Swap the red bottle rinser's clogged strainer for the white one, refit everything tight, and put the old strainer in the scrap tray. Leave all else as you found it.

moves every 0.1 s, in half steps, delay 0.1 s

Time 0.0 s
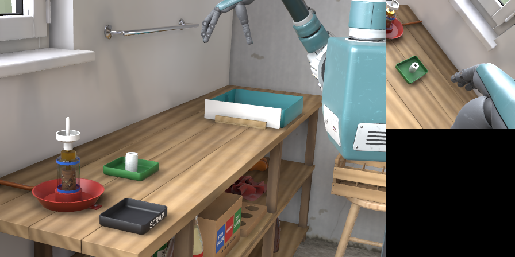C514 R525535633501600500400501502096t515488623i521606624m504606625r487607622l472604602e598548650

R500500497
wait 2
R499502498498502501500
R496504498496504501500
R493506498496504501500e502508499
R492508496496504501500e497516500
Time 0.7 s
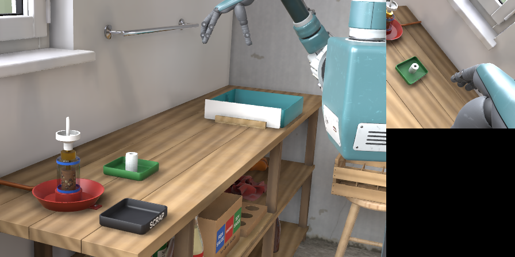C514 R524536633500600498400500504096t515488623i521606624m504606625r487607622l472604602e599548650

R490510498494506502500e499514498
R487512497491506502500e499516498
R486514496488506502500e496518498
R483516495487508503500e497518497
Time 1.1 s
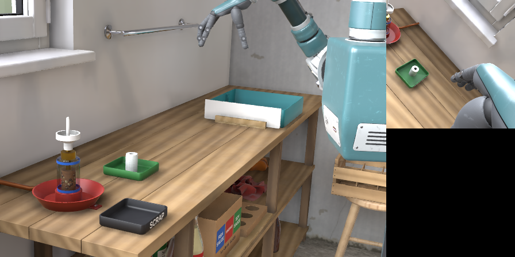C514 R522538632499600492400500508096t515488623i521606624m504606625r487607622l472604602e598551650

R479518493487510503500e497520497
R478520492487510503500e490524498
R476520489485508504500e492526496
R472520487485508504500e487526497
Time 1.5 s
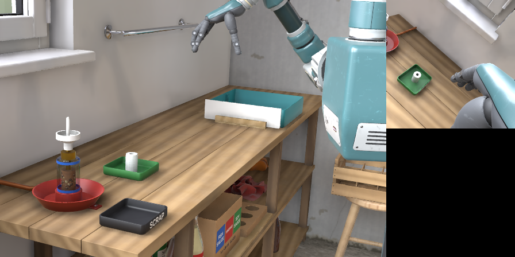C514 R517542631496598482401499515096t515488623i521606624m504606625r487607622l472604602e596555650

R469522484484508503500e485526497
R467524481483508504500e483530495
R461522477483508504500e481530495
R460522473481508502500e475532494
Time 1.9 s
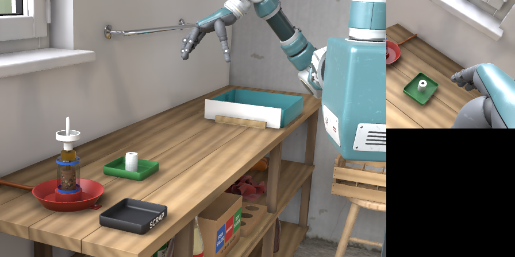C514 R510547627493595470402499520096t515488623i521606624m504606625r487607622l472604602e593560649

R457520468481506502500e471528495
R454520462481506502500e471528495
R453518458481506502500e467528494
R451516452481504502500e461526493
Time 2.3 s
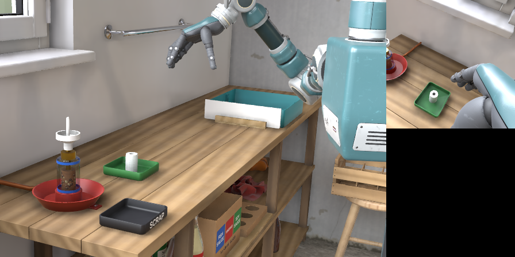C514 R500551620490590458403501525096t515488623i521606624m504606625r487607622l472604602e587564648

R450512448483502504500e457524491
R451510442483502504500e457522491
R451508436484500503500e454518491
R453506432486500501500e448514490
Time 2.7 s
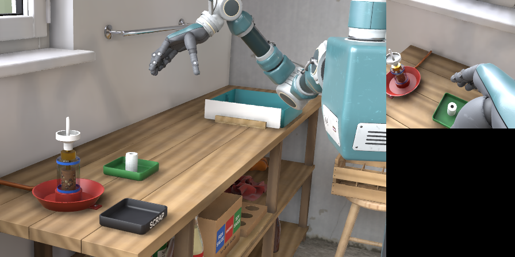C514 R489554608488584447404503526096t515488623i521606624m504606625r487607622l472604602e578568647

R454504430486498501500e447512489
R455504428487498500500e446508487
R458504431492496499500e445504485
R460506432497494497500e442500485
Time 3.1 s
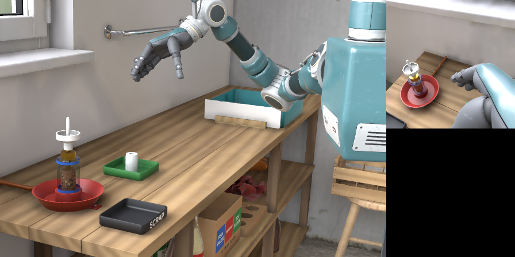C514 R479555594489579439403506524096t515488623i521606624m504606625r487607622l472604602e567569645

R463510432502494496500e441496484
R466512435506494495500e439490482
R468512438511492494500e441486481
R471512441515492493500e440480479
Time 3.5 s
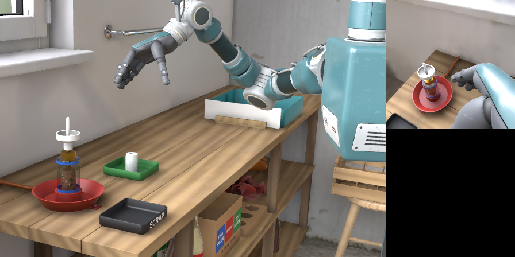C514 R471557580495580441402509519096t515488623i521606624m504606625r487607622l472604602e553568641

R473510444518492493500e442474480
R477508449521492494500e445468480
R480504452523494497500e448464480
R482502455524496498500e454464481
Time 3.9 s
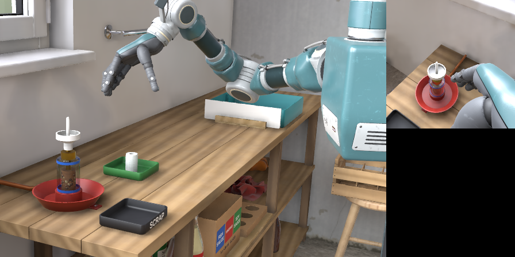C514 R466560569503588452402511514096t515488623i521606624m504606625r487607622l472604602e540563637

R481500461523496500500e459462481
R484498467523496500500e460456479
R486496473524498501500e467458481
R487494477524500501500e469458481
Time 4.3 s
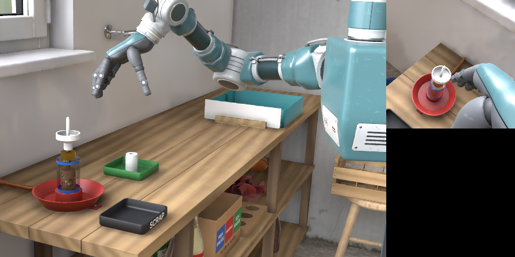C514 R462560563505595468401509513096t515488623i521606624m504606625r487607622l472604602e530554632

R489494480522500502500e475458484
R490494485522500502500e477460485
R490490490521500504500e483462485
R491490492518502503500e486464488
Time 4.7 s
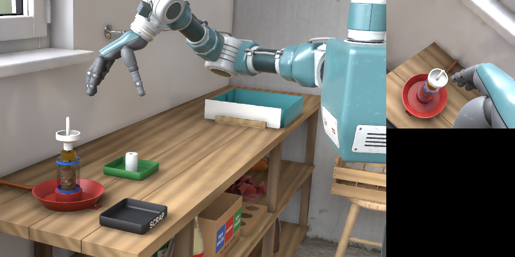C514 R459559560503599485401506515096t515488623i521606624m504606625r487607622l472604602e524545628

R495492494515502503500e490472490
R496494498515502503500
R496490498513502503500e492476491
R497494497508500501500e496482495
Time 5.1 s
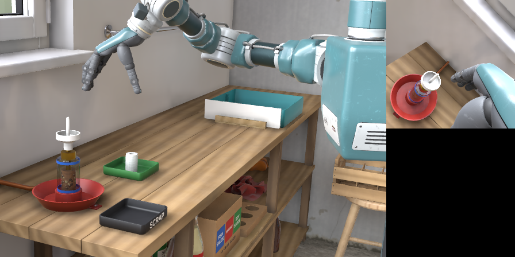C514 R457558560501600496401502516096t515488623i521606624m504606625r487607622l472604602e521539625

R499494498506500501500
R500496497504500502500
hold
hold
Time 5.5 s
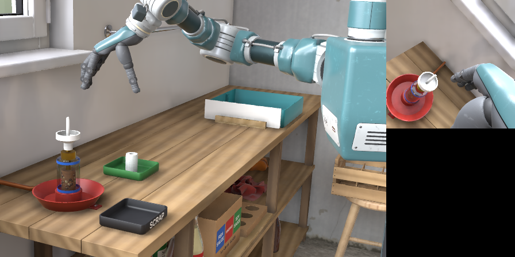C514 R456557560500600500401500517096t515488623i521606624m504606625r487607622l472604602e520536624

hold
R502500499
hold
R503500497
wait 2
R503498497
hold
B501500500
B508500500
B519501500
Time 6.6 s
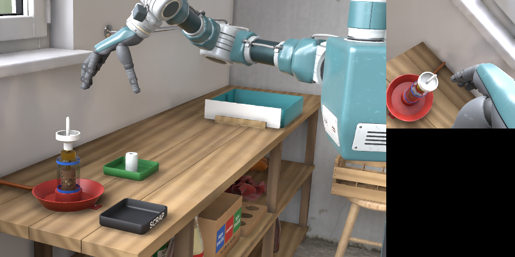C514 R456557560500600500401500517096t515488623i521606624m504606625r487607622l472604602e520537624

B530502500
B535502500
B531501500
B518501500
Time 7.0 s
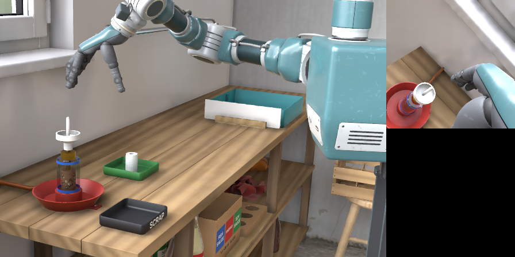C514 R445557560500600500401500517096t515488623i521606624m504606625r487607622l472604602e510537624

hold
hold
hold
hold
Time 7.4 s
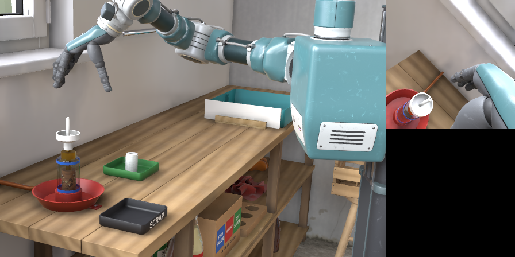C514 R441557560500600500401500517096t515488623i521606624m504606625r487607622l472604602e505536624

hold
hold
hold
hold
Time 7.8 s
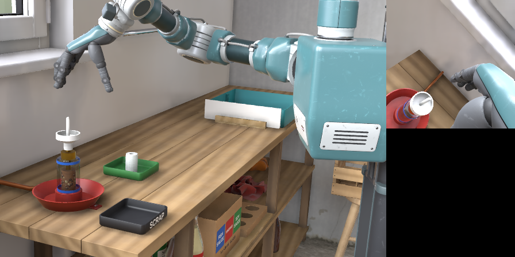C514 R441557560500600500401500517096t515488623i521606624m504606625r487607622l472604602e505537624

hold
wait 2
Rr500499500
Ri501500500m501500500r500480501l501492504
Ri502500500m502500500r501448487l503463506
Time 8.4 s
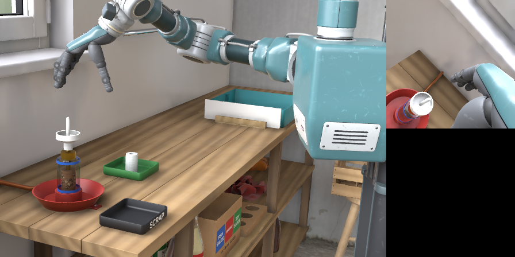C514 R441557560500600500401500517096t515488623i521606624m504606625r487606622l472604602e505536624

Rr502437457l507439486
Ri502500500r502457447l506446460
Rr502485460l505472455
Rr501499486l501496473
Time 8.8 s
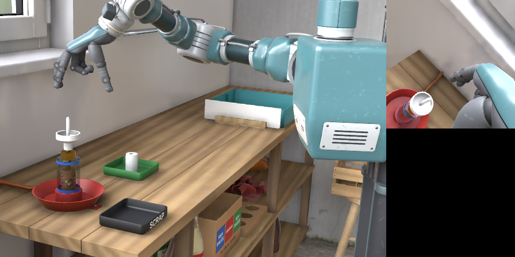C514 R441557560500600500401500517096t515488623i523605624m506606625r489540576l479539580e505536624

Rr500500498l500500491
R500502497t500502501i500494501m500497500r500500497l500501495
R485512494t500508501i500489501m500492500
R470526488t500511501i500486501m500488500
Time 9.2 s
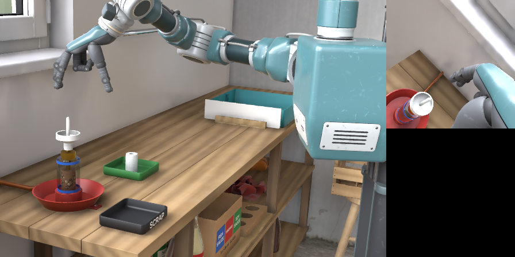C514 R441558560500600500401500517096t515489623i524602625m506605625r490540568l479539561e505537624

R466548486500498500500t500512501i500489500m500488500
R471562490i500496500m500490500
R485560494t500505500i500498500m500495500
R495542497t500501500m501500500
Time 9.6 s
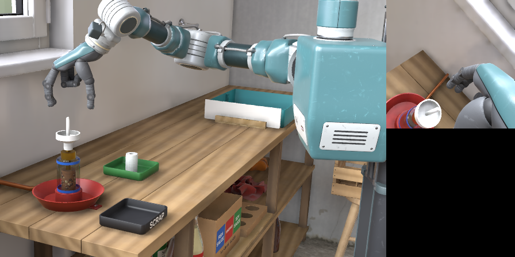C514 R434568558500600500401500516073t515502625i524590626m506591625r490540566l479539560e503541622

R502522496t500507500i500495500m500498500r500501499l500500499
Rt500501500i500499500m500498500r500501500l501500500
Rt500506500i500498500m500496500l500500499
R502498499t500499500i500502500m500499500l501500500
